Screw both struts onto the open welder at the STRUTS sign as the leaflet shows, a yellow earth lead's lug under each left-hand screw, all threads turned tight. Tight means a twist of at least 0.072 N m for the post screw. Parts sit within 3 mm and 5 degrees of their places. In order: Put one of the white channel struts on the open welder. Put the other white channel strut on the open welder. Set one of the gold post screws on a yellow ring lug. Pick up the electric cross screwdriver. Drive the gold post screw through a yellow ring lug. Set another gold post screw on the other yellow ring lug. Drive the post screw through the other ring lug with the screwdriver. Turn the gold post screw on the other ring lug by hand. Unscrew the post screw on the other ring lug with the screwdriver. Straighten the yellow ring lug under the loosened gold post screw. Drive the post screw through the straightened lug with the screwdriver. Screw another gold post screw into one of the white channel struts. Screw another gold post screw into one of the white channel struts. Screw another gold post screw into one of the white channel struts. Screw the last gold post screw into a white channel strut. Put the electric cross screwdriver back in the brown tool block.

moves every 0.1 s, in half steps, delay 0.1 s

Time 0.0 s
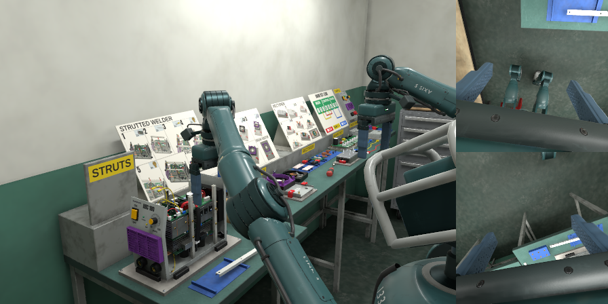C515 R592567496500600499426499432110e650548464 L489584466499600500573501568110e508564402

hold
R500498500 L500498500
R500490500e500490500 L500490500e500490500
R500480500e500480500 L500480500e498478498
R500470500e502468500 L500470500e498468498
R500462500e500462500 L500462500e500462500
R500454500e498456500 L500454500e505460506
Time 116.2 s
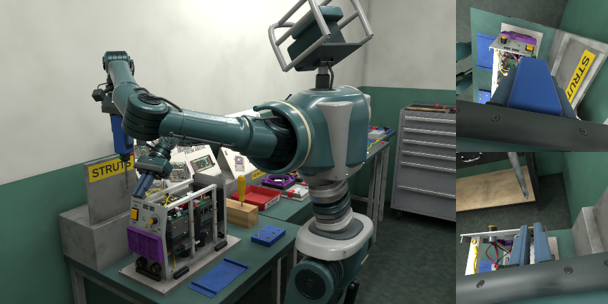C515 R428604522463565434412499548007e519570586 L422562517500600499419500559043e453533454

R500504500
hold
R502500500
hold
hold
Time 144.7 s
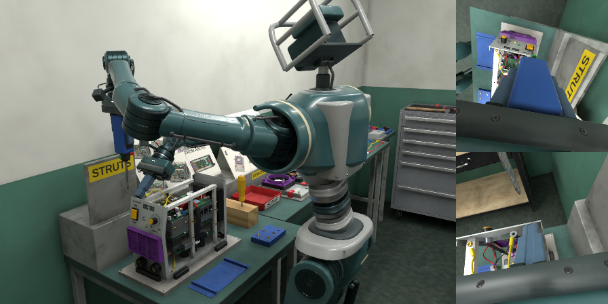C515 R428605524456565438418499558000e520570591 L423562517500600500419500559043e453533454

R512496495
R513498491
R511502489
R505504493
R500504496
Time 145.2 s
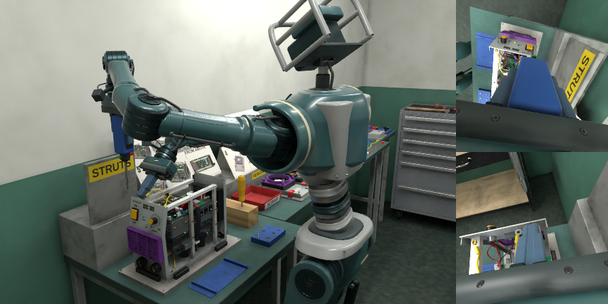C515 R430605523455565438418499558000e521570594 L422562517500600500419500559043e453533454

R494502501
R494500503
R490500505
R490500505
R490500505
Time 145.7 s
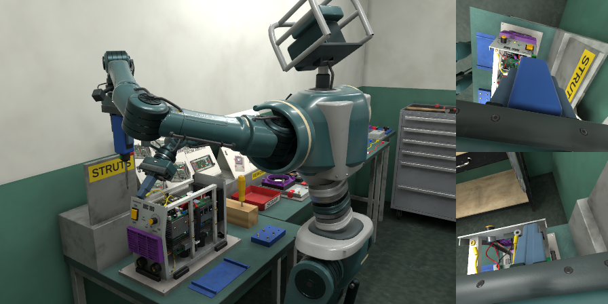C515 R429606523455565438418499558000e521570593 L423562517500600500419500559043e453533454

R492500505
R494500505
R500498504
R506496501
R512496497
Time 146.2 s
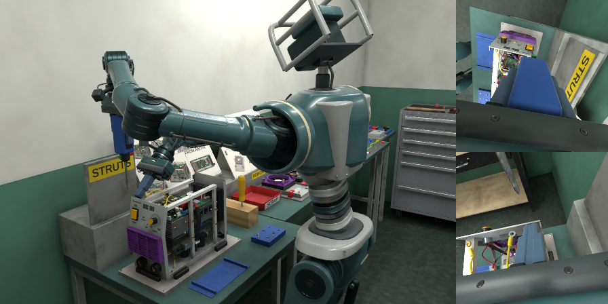C515 R428605524456565438418499558000e520570592 L422562517500600500419500559043e453533454

R513500491
R511502489
R505504491
R500502496
R496502500
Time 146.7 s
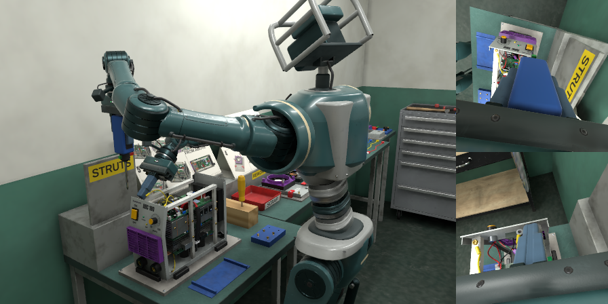C515 R430605522455565438418499558000e521570594 L422562517500600500419500559043e453533454

R492500503
R492500505
R490500505
R490502505
R492500505
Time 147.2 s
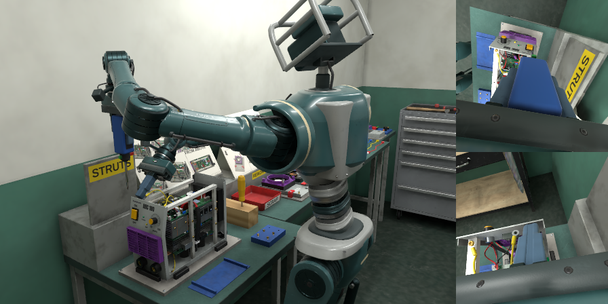C515 R429606523455565438418499558000e521570592 L422562517500600500419500559043e453533454

R495498507
R500496504
R506496501
R512498495
R513500491
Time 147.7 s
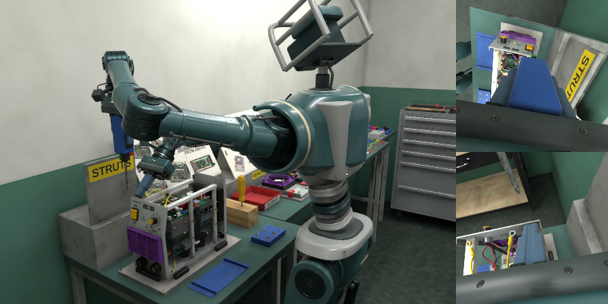C515 R428605524455565438418499558000e521570592 L422562517500600500419500559043e453533454

R511502489
R505502491
R500502496
R496502500
R494502503
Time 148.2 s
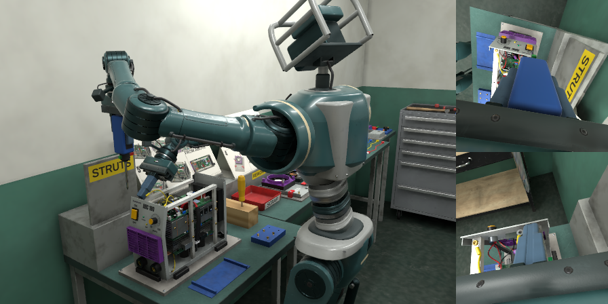C515 R430605522455565438418499558000e521570593 L422562517500600500419500559043e453533454

R492500505
R490500505
R490500505
R490500505
R495500507
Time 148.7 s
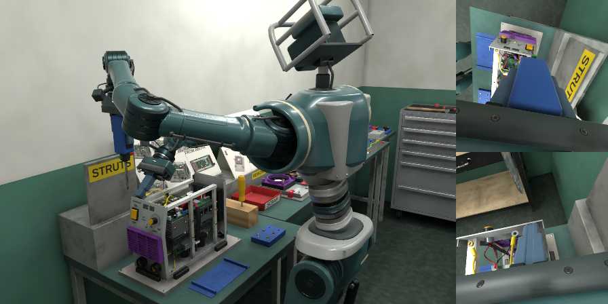C515 R428605523456565438418499558000e520570592 L423562517500600500419500559043e453533454

R499498506
R507494505
R513490507
R515488507
R515488507
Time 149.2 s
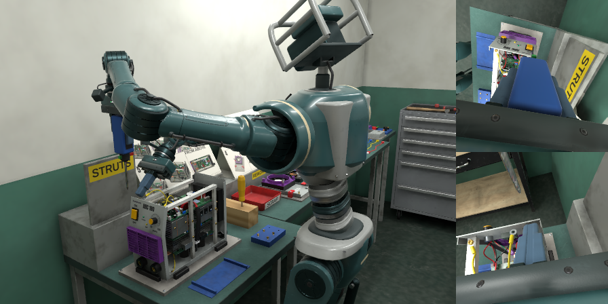C515 R429604525455565438418499558000e521570594 L422562517500600500419500559043e453533454

R511492505
hold
hold
hold
R500496496
R497492492500502500513
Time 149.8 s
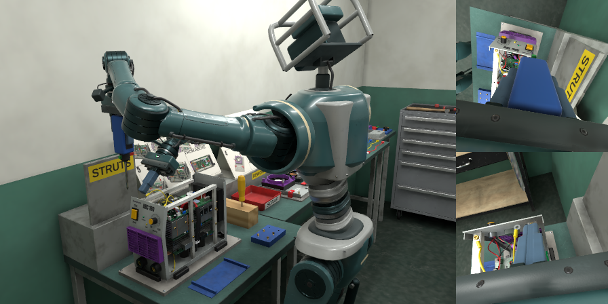C515 R431603526455565438418499558000e522569597 L422562517500600500419500559043e453533454

R493492489500506500500
R491498487500510500500
R489502487500512500500
R491504487500512500500
R493510491
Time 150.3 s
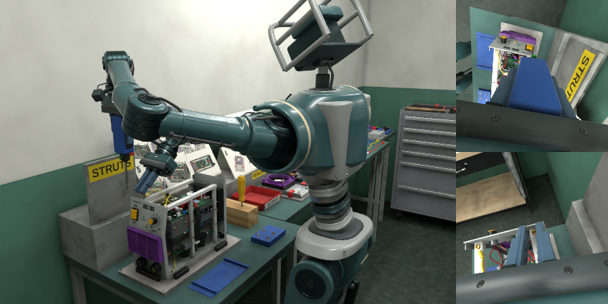C515 R429602523452565441422499563013e521567595 L422562517500600500419500559043e453533454

R495512494500504500500
R498512498
R500510498
R502508500
hold
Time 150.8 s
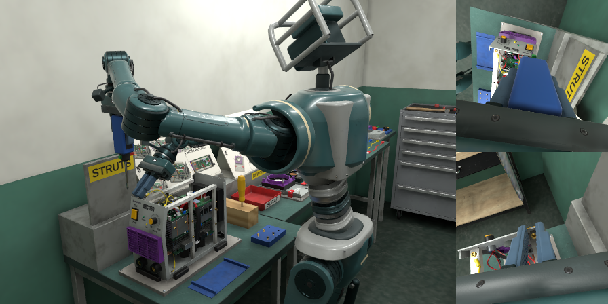C515 R428605522450565443425499566013e520568593 L422562517500600500419500559043e453533454

R500502500
hold
R500500500500500500487
hold
hold
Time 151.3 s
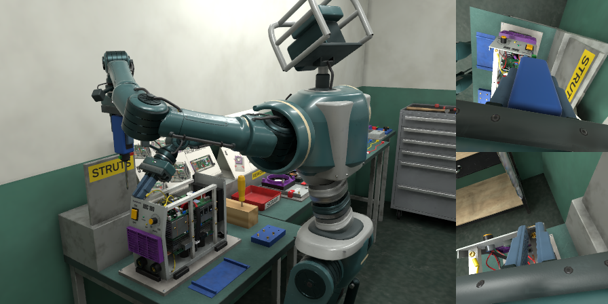C515 R428605522449565443425499566009e520569593 L422562517500600500419500559043e453533454

hold
R502500500500494500500
R502500500500486500500
R502498498500480500500
R502498498500478500500
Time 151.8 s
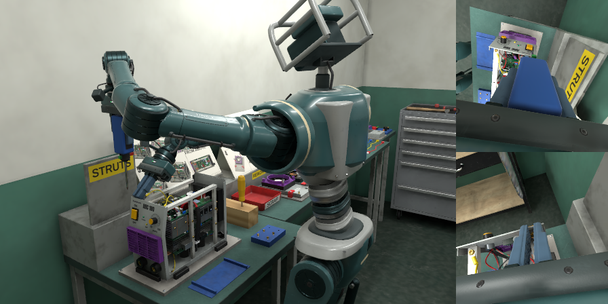C515 R428605522452565441422499562007e520569592 L422562517500600500419500559043e453533454

R502498500500480500500
R502498500500484502500
R502496500500490502500
hold
hold
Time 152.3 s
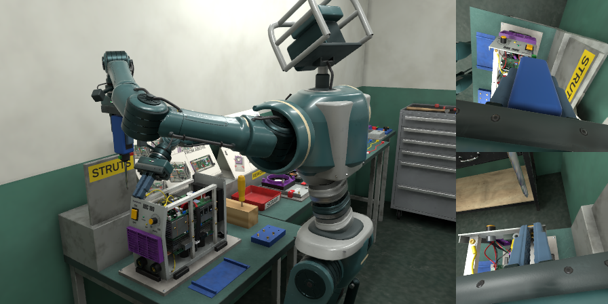C515 R428605522462565434413499549007e519570587 L422562517500600500419500559043e453533454

hold
R502498500
R498500502500500500500
hold
hold
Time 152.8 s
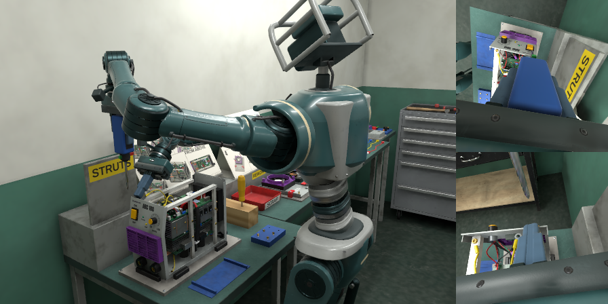C515 R428604522462565434413499549000e519569587 L423562517500600500419500559043e453533454

hold
R500500500500500500522
hold
hold
hold
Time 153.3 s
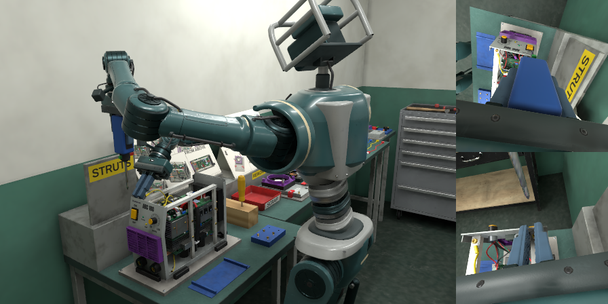C515 R428604522462565434412499548014e519569587 L422562517500600500419500559043e453533454

hold
hold
R498498502
R500492502
R501488506
R503486510500504500500
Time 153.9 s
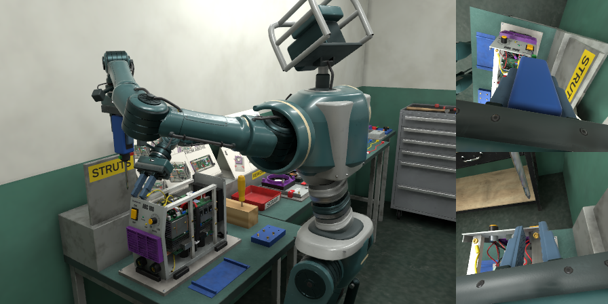C515 R428604521463565434412499548022e519569587 L422562517500600500419500559043e453533454

R509490513500508500500
R514496517500512500500
R514498521500514500500
R514500517500510500500
R511500513500506500500
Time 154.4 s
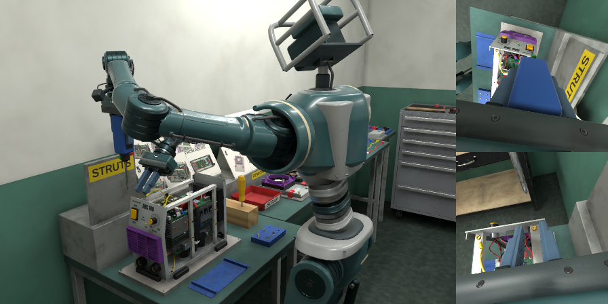C515 R431602525457565437417499555022e521569595 L422562517500600500419500559043e453533454

hold
hold
R500500498500500500478
R499500494
R499504488
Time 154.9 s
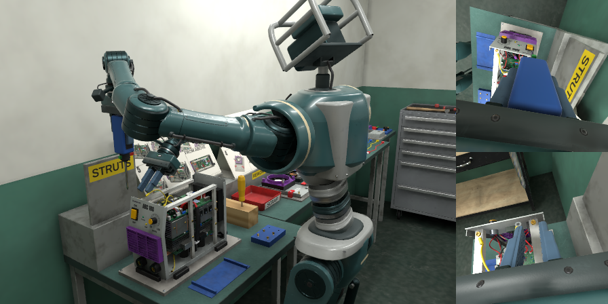C515 R432602527456565438418499558017e522569598 L422562517500600500419500559043e453533454

R499506486
R499508486
R497508490
R497508492
R495508492
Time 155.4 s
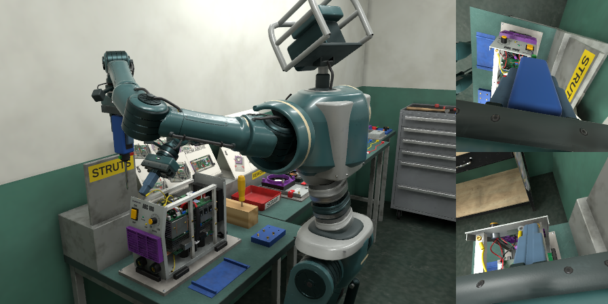C515 R431604524456565438418499558000e522569596 L422562517500600500419500559043e453533454

R495506492
R495504494
R498504496
R498504498
R498502498
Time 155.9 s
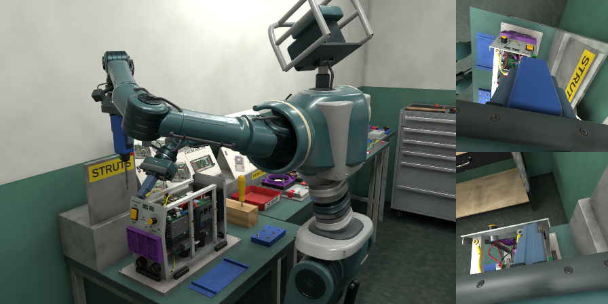C515 R430605522456565438418499558000e521570593 L422562517500600500419500559043e453533454

R496502498
R496504498
R492504501
R490502503
R488502505
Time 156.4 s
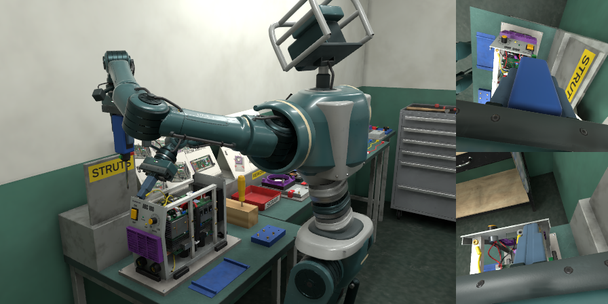C515 R430606522456565438418499557000e521570593 L423562517500600500419500559043e453533454

R488504505
R490504503
hold
hold
hold
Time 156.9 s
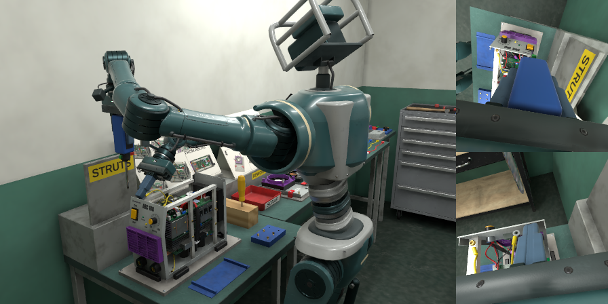C515 R429605523456565438418499557000e520570592 L423562517500600500419500559043e453533454

R496504498
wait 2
R494504501
R492504503
R494502503
R498502502
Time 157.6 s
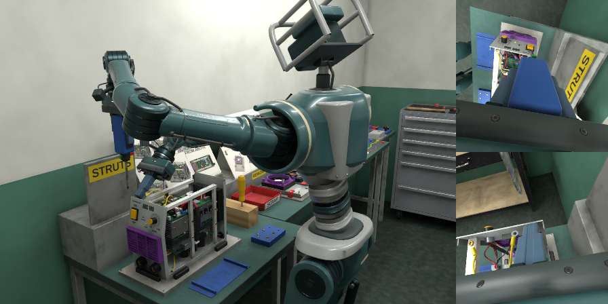C515 R428605524456565438418499557000e520570591 L423562517500600500419500559043e453533454

R500500504
R503496506
R507492505
R511490507
R513488509
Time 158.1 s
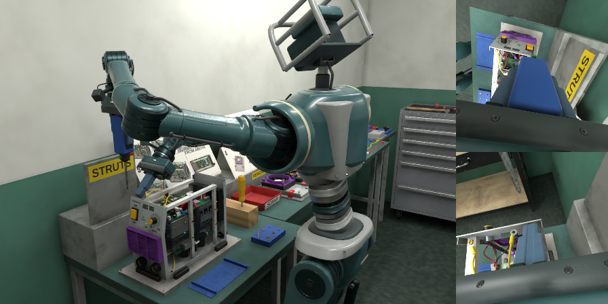C515 R429605524456565438418499558000e521570593 L422562517500600500419500559043e453533454

R515488511
R513490509
R509494507
R504496504
hold
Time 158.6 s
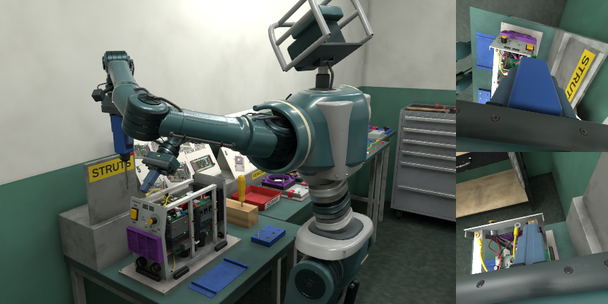C515 R432602527455565438418499558000e522569598 L422562517500600500419500559043e453533454

hold
hold
R498496496500502500500
R495494490500504500513
R490494485500506500500
R486498483500510500500
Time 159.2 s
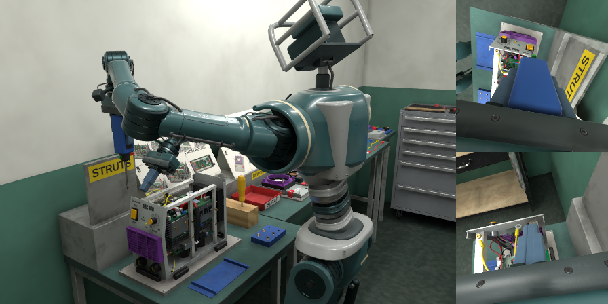C515 R431602526455565439419499559000e522568598 L422562517500600500419500559043e453533454

R484504483500512500500
R486508485500510500500
R491512489500506500500
R495514494500504500500
R500514498
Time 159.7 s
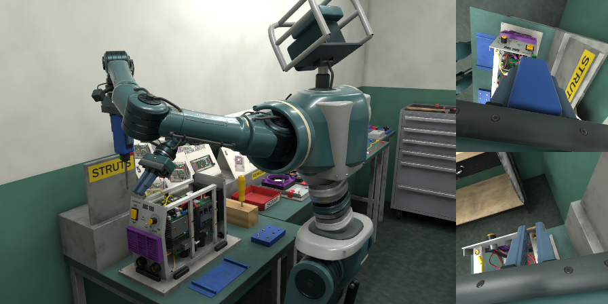C515 R428603522450565443424499565013e520567593 L422562517500600500419500559043e453533454

R500510500
R500508500
R500506500
R500504500
hold
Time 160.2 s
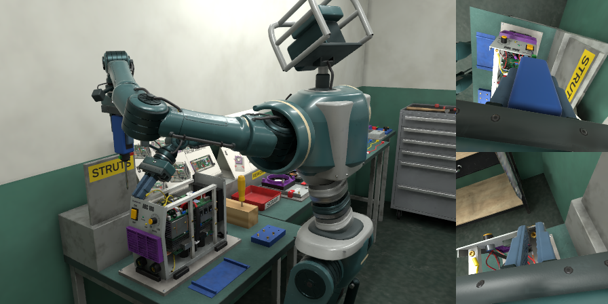C515 R428605522450565443424499566013e520568593 L422562517500600500419500559043e453533454

hold
hold
R500500500500500500487
hold
hold
hold
